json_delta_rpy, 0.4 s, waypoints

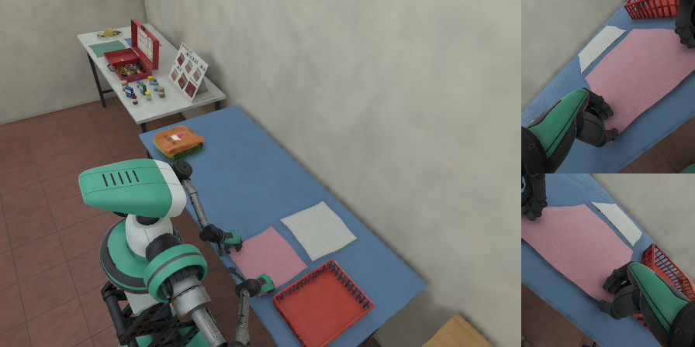R 366 -250 17, 5 1 -100, 98 17 5, 20, tips 14 29 125, 21 65 125, 4 64 125, -13 63 122, -28 67 110. L 369 -21 18, 5 0 -100, -99 14 -5, 24, tips 14 -26 125, 21 -65 126, 4 -64 126, -12 -66 121, -27 -67 109. Base. Camera -104 -753 1395, 45 56 -70, 82 -57 7

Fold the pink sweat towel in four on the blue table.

{"right": {"position": {"x": 5.9, "y": 0.2, "z": -3.4}, "rotation": {"roll": 0.0, "pitch": 0.2, "yaw": -0.1}, "grip": 0.06, "thumb": {"thumb_x": 0.9, "thumb_y": 7.8, "thumb_z": 0.0}, "index": {"index_x": -0.1, "index_y": -8.2, "index_z": 0.0}, "middle": {"middle_x": 0.2, "middle_y": -8.0, "middle_z": 0.0}, "ring": {"ring_x": 0.0, "ring_y": -10.1, "ring_z": -0.3}, "little": {"little_x": 0.5, "little_y": -8.3, "little_z": -1.0}}, "left": {"position": {"x": 6.6, "y": 0.3, "z": -3.1}, "grip": 0.05, "thumb": {"thumb_x": 0.4, "thumb_y": -11.0, "thumb_z": -0.7}, "index": {"index_x": 0.0, "index_y": 8.8, "index_z": -0.8}, "middle": {"middle_x": 0.0, "middle_y": 9.2, "middle_z": -0.9}, "ring": {"ring_x": 0.0, "ring_y": 6.7, "ring_z": 0.0}, "little": {"little_x": 0.0, "little_y": 8.4, "little_z": 0.0}}, "base": {"forward": 0.1, "left": -0.2, "turn_left": 0.0}}
